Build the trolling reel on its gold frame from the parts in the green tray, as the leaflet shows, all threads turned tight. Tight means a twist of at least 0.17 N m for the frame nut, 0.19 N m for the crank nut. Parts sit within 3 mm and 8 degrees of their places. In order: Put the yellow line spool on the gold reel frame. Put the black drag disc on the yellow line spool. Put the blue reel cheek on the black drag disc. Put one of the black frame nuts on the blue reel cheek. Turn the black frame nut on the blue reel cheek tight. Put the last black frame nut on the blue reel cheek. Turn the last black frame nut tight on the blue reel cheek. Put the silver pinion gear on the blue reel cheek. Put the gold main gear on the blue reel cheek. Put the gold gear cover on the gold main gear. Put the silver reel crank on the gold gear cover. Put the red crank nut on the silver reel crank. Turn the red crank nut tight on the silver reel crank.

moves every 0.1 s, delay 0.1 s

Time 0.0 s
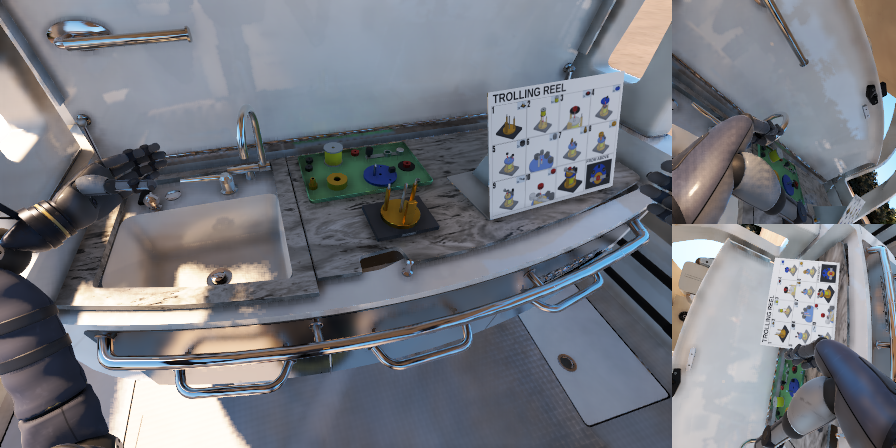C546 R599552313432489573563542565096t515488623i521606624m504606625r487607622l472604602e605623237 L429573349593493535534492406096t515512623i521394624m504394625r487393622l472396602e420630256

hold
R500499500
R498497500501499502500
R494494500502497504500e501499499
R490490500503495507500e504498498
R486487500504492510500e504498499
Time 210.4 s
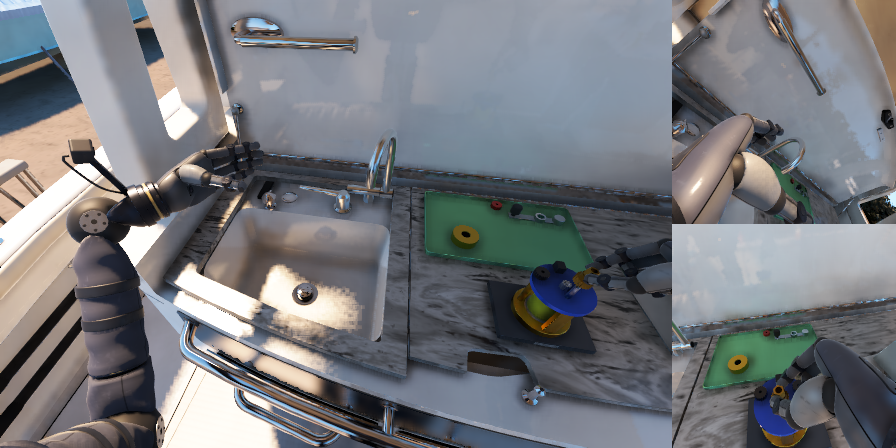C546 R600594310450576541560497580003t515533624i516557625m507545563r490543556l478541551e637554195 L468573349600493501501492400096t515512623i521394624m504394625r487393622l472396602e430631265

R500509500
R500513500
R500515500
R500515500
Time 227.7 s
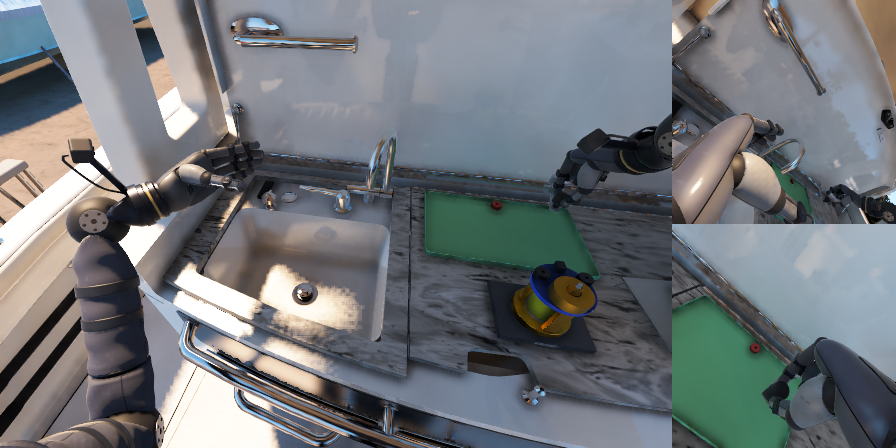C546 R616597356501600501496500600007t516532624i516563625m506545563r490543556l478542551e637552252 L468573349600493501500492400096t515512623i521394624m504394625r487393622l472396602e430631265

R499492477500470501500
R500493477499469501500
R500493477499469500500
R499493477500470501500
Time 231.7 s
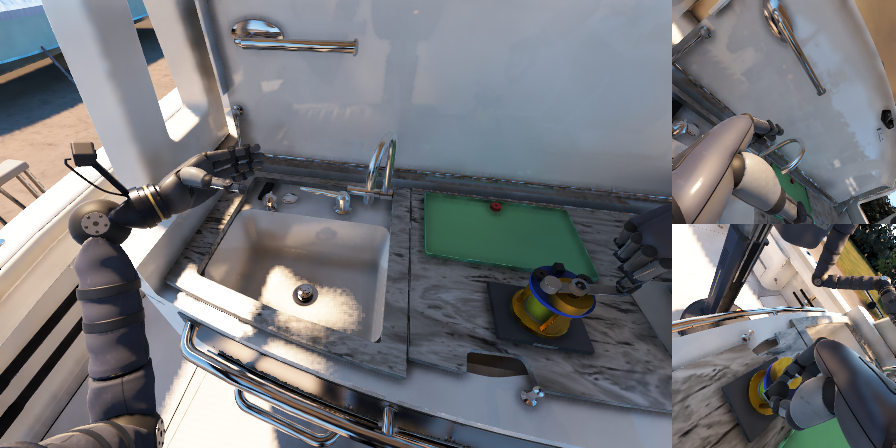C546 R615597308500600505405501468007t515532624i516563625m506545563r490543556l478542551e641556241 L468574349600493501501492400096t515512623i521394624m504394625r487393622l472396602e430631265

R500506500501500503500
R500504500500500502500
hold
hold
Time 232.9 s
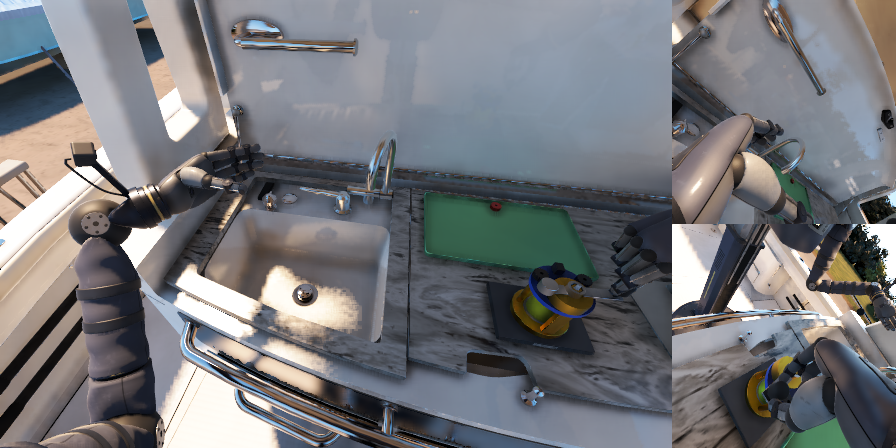C546 R615600309494600505405496468013t515528624i515567625m506545563r490543556l478542551e641557240 L468574349600493501501492400096t515512623i521394624m504394625r487393622l472396602e430631265

R500499499t500498500m500499509r500498507l501498506
R500492499m500500506r500499504l500499503
R500485502t500498500i500501500r500501503l500500503
R499479510500503500500m500500502r500500502l500500502
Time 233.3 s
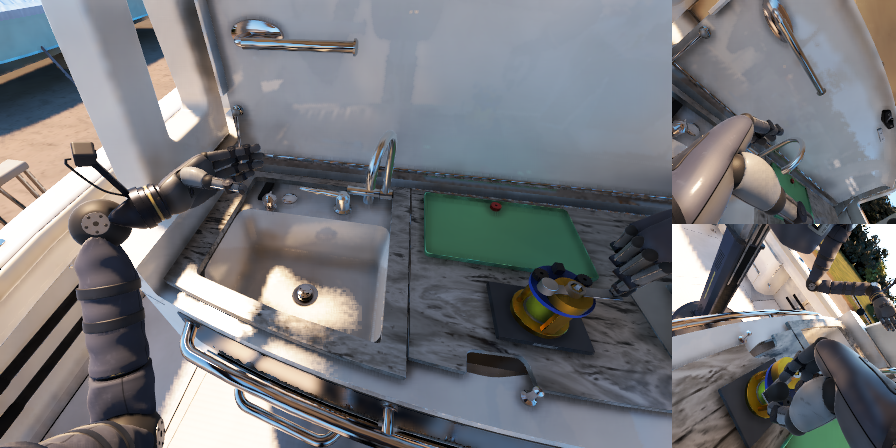C546 R615598308494600505405496468016t515525624i516569625m506543572r490541562l478540556e641557240 L468574349600493501501492400096t515512623i521394624m504394625r487393622l472396602e430631265

R498478519500508499500r500500502
R497489530500516499500m500500501
R496502536499525500500r500499501l501500501e496498513 Le500501500
R497508533499529500500r500499501e499499505
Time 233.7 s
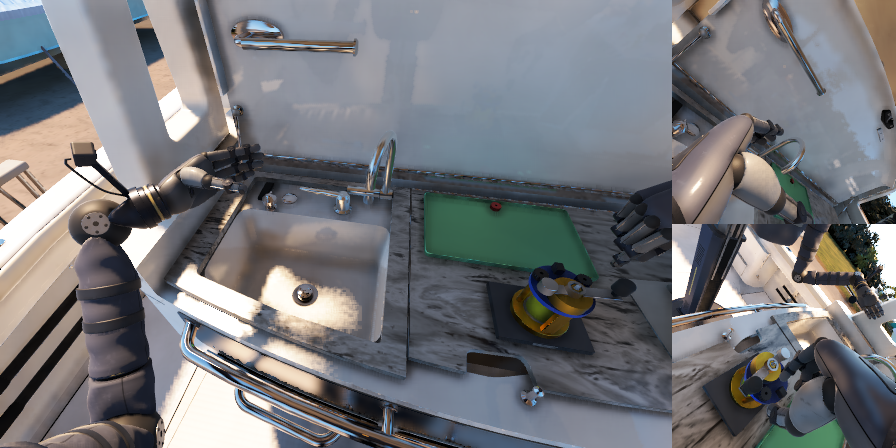C546 R614591317496600506402497481019t515523624i516570626m506543574r490541565l478540558e640556246 L468574349600493501501492400096t515512623i521394624m504394625r487393622l472396602e430631265

R498508528500530499500r500499501e501501498
R498508524500531499500e502502495
R498508524500531500500e503501494
R498509525501531500500e501501495
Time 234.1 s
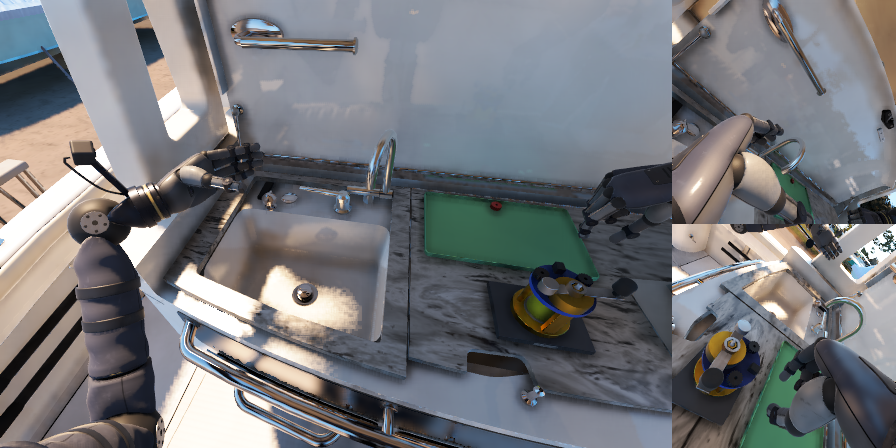C546 R613594331499600505405497532019t515523624i516570626m506543574r490540566l479540559e639555247 L468574349600493501501492400096t515512623i521394624m504394625r487393622l472396602e430631265

R497509525500531500500e501501497
R497509524500531500500e499500500
R497508525500530500500e498498503
R498508525500530500500e498497506
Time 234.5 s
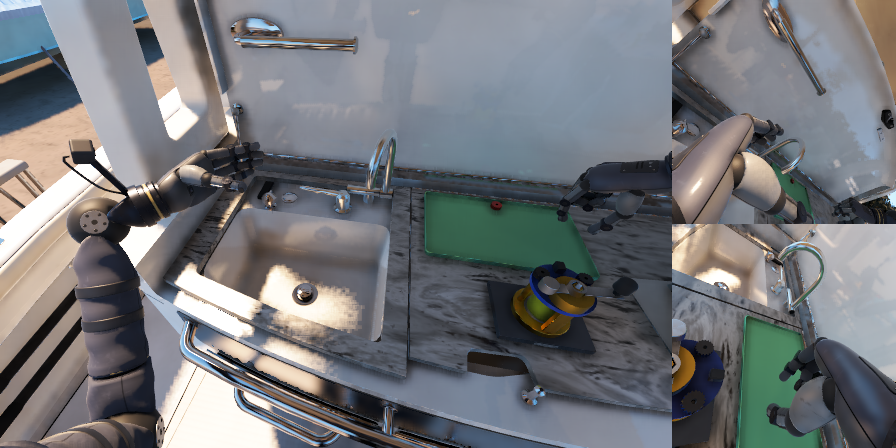C546 R612597342501600504430498572019t515523624i516570626m506543574r490540566l479540559e639554247 L468573349600493501501492400096t515512623i521394624m504394625r487393622l472396602e430631265

R498508525501531500500
R497508525501531500500
R497508524500531500500
R497509524500531500500
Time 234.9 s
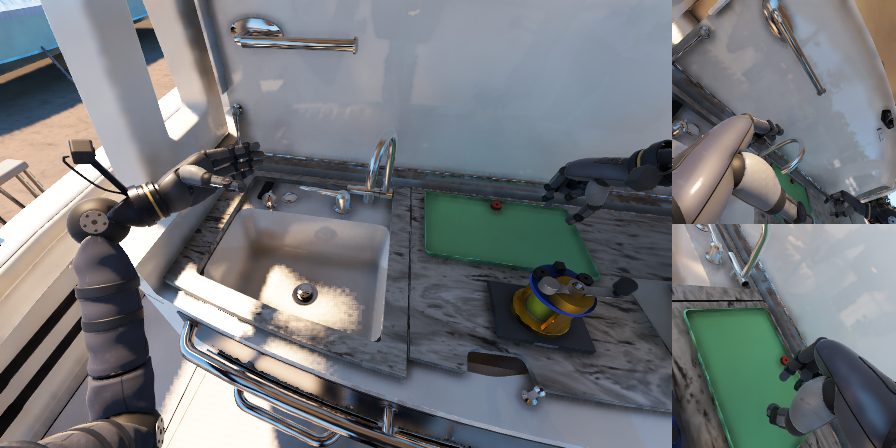C546 R611601353502600503470498595019t515523624i516570626m506543574r490540566l479540559e637554253 L468573349600493501501492400096t515512623i521394624m504394625r487393622l472396602e430631265

R498509525500530500500
R498509525500530500500
R498509525500531500500e483496531
R498509525500531500500
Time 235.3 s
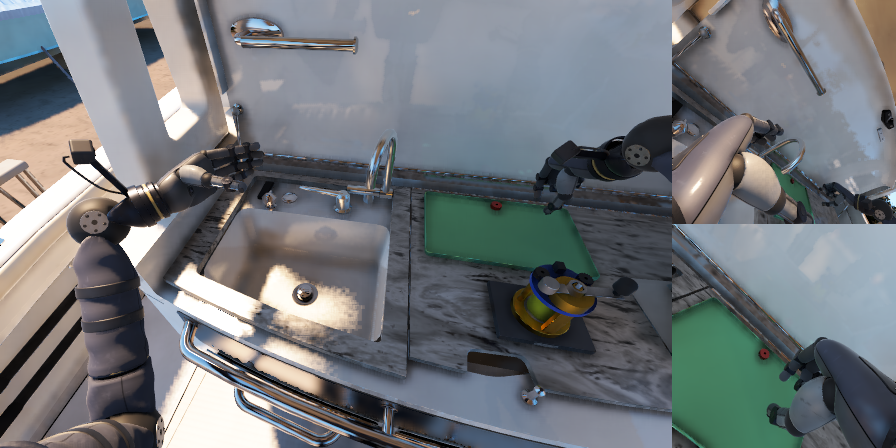C546 R611604363502600501510499599019t515523624i516570626m506543574r490540566l479540559e633553262 L468573349600493501501492400096t515512623i521394624m504394625r487393622l472396602e430631265

R498508525500531500500
R497510524500531500500
R498511524501531500500
R498513526501530500500
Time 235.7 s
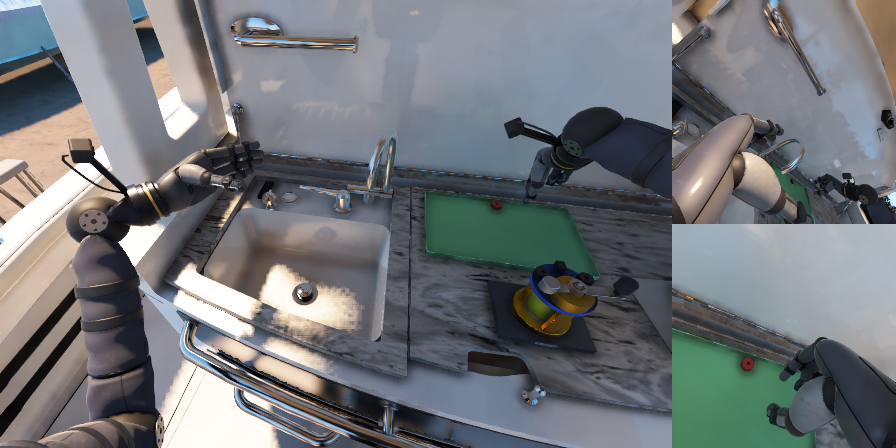C546 R610608374500600500555500584019t515523624i516570626m506543574r490540566l479540559e623553277 L468573349600493501501492400096t515512623i521394624m504394625r487393622l472396602e430631265

R498516527500529500500e455506540
R498521526500525500500
R498524523500518499500
R498522514500510499500
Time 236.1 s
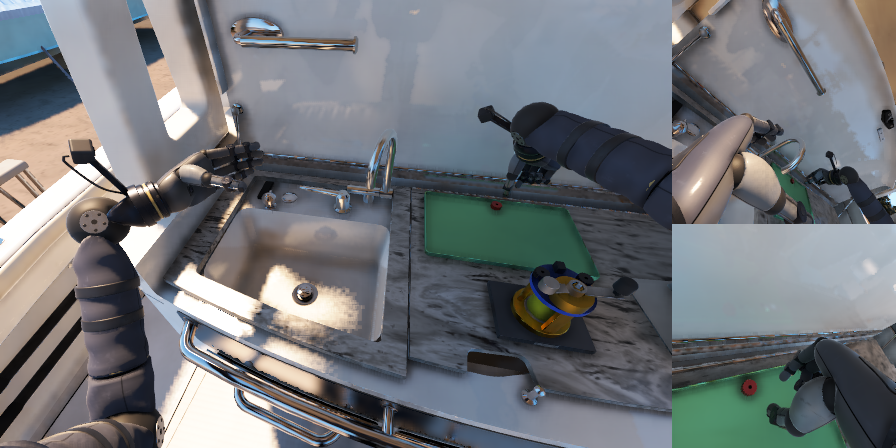C546 R609615386499600501585500553019t515523624i516570626m506543574r490540566l479540559e605557293 L468573349600493501501492400096t515512623i521394624m504394625r487393622l472396602e430631265

R499516505500504500500
R501509500
hold
hold
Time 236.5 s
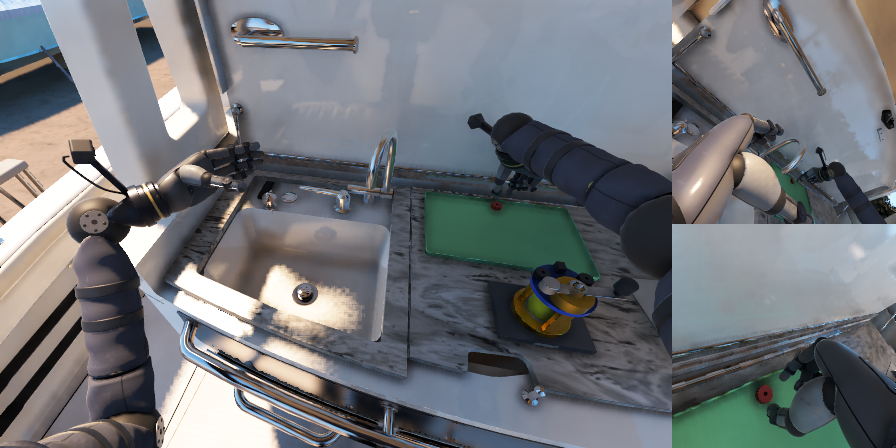C546 R608622390499600500589500545019t515523624i516570626m506543574r490540566l479540559e595562298 L468573349600493501501492400096t515512623i521394624m504394625r487393622l472396602e430631265

hold
R500507500504506501500
R501514499508511503500
R501518499508511503500
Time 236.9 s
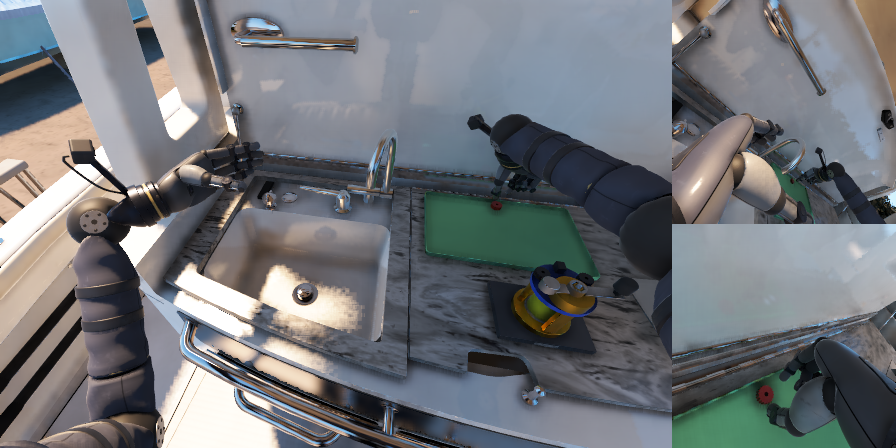C546 R608624390498600505592500540019t515523624i516570626m506543574r490540566l479540559e596563297 L468573349600493501501492400096t515512623i521394624m504394625r487393622l472396602e430631265

R501519500507510502500
R500516501504506501500
R499511501
R499505500
